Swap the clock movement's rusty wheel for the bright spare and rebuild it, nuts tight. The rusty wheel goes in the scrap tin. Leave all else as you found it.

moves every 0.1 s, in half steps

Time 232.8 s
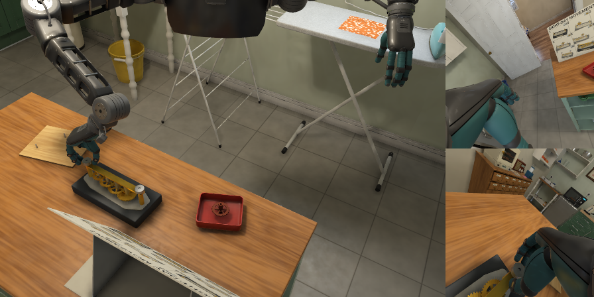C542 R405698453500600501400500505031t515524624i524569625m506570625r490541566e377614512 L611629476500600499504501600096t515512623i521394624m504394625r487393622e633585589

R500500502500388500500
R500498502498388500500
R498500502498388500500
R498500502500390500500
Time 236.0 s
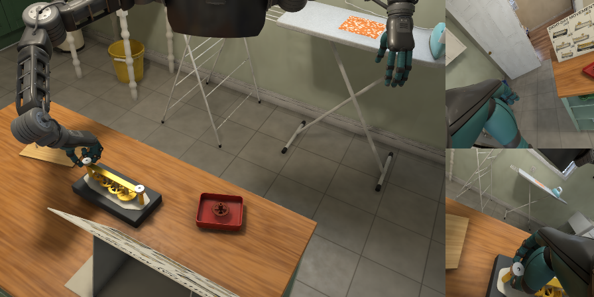C542 R405697453500600501575499566022t515528624i525565626m506565626r490542556e374624516 L611629476500600499504501600096t515512623i521394624m504394625r487393622e633585589

Rt501495500i500506500m500505500r500499502
R500500500500500500500i499506499m500505499r500499505
Rt500498500i499503499r500498506
R500500500500484500500i499500500m500501500r500499506
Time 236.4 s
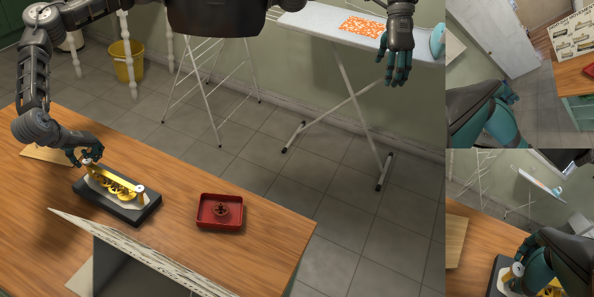C542 R405697453500600501575499566032t515524624i524570625m506570625r490540562e374624516 L611629476500600499504501600096t515512623i521394624m504394625r487393622e633585589

R500500500500454500500r500499504
R502500498500422500500r500500503
R502502500500398500500
R500502500500392500500t500504500i500495500m500495500
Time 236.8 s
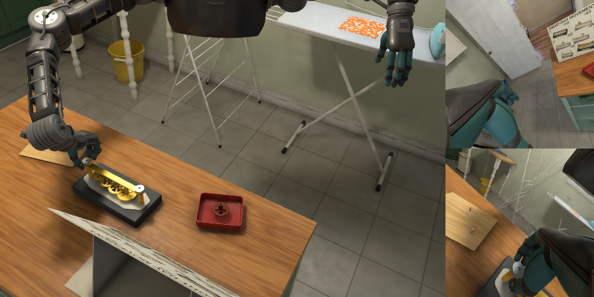C542 R405698453501600500526500596031t515524624i523569625m506570625r490540566e381624509 L611629476500600499504501600096t515512623i521394624m504394625r487393622e633585589

R500500500500404502500
R500500500500432502500t500504500i500495500m500495500
R502500500500464502500t500503500i500496500m500495500
R500500500502502500500t499503500i500499500
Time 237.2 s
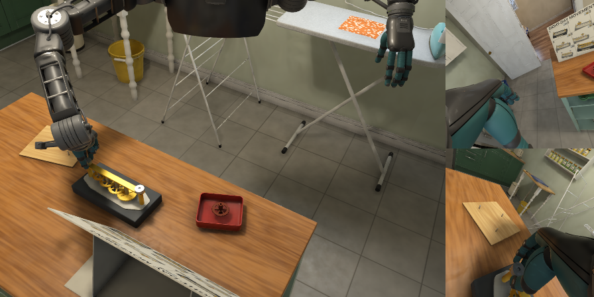C542 R405698453500600500486500599021t516528624i524564626m506564626r490540566e384622506 L611629476500600500504501600096t515512623i521394624m504394625r487393622e633585589

R498500500500544500500t499499500i500499499m500499499
R498500500500580500500t500508498i499494498m500496498r500500499e487504510
R498500500500606500500t502517495i499490497m500491496r500500497
R498498498500610500500t503523492i498488496m500488495
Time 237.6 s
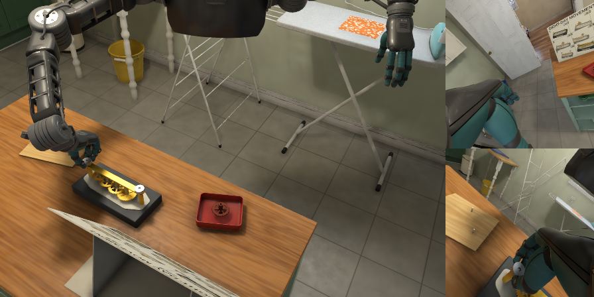C542 R404698453500600501544500590019t512530624i524562625m506564625r490540564e381623509 L611629476500600499504501600096t515512623i521394624m504394625r487393622e633585589

R500498498500598500500i498489497r500500497
R500498498500568498500t507521493r500500497
R500498498500534498500
Rt509520493r500500497
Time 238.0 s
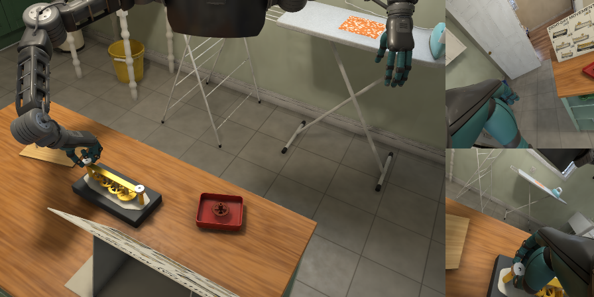C542 R404698453500600501576499566017t511531623i524561625m507564625r490540560e375624516 L611629476500600499504501600096t515512623i521394624m504394625r487393622e633585589

Rm499487494
Rt509520493r500501497
Rt504510497i499495498m499493497r500500499
Rt499500500i500499500m500500501r500500502
Rt499498500i500502500m500502500
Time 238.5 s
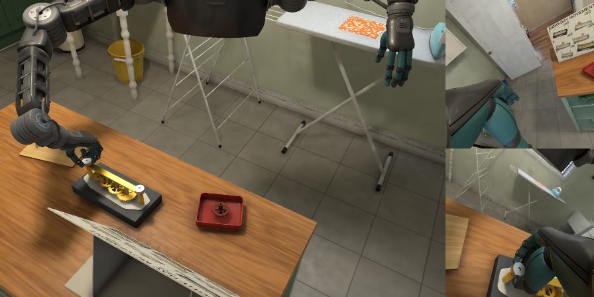C542 R404698453500600501576499565018t511530623i525562625m506565626r490541558e375624516 L611629476500600499504501600096t515512623i521394624m504394625r487393622e633585589

Rt500496500i500504500m501504500
Rt501494500i499508500m500506499r500500502
Rt503495501i499508500r500499504
Ri499505500r500499504
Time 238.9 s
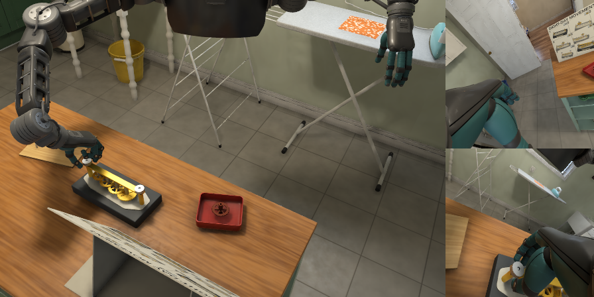C542 R405698453500600501576499565031t512524624i524570625m507571625r490540562e375624516 L611629476500600499504501600096t515512623i521394624m504394625r487393622e633585589

Rt503499501i500501500r500500503
Rt502499500i500499500r500500502
Rm500499500
Rr500500501
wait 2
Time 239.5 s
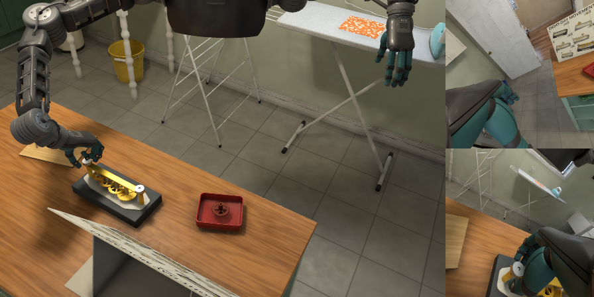C542 R405698453500600501575499566033t515523624i524571625m506571625r490540566e375624516 L611629476500600499504501600096t515512623i521394624m504394625r487393622e633585589

R500482500500478500500
R500462502500454500500
R502446500498434500500
R502446504500422500500t500494500i500506500m500507500
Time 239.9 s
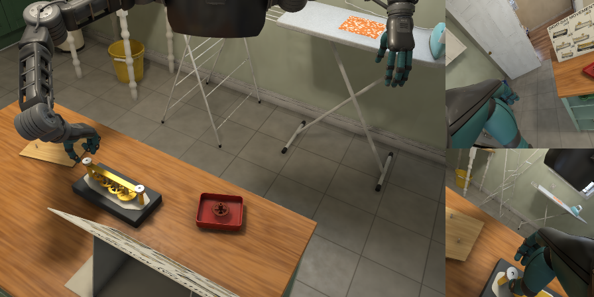C542 R405690453501600500549500587034t515522624i524571625m506571625r490540566e377622513 L611629476500600499504501600096t515512623i521394624m504394625r487393622e633585589

R501450508500416500500t500487500i500513500m500514500
R501458510500414502500i500512500e512456481
R501466512500414502500e512432483 Le502506500
R501468512502414502500t500497500e514418488
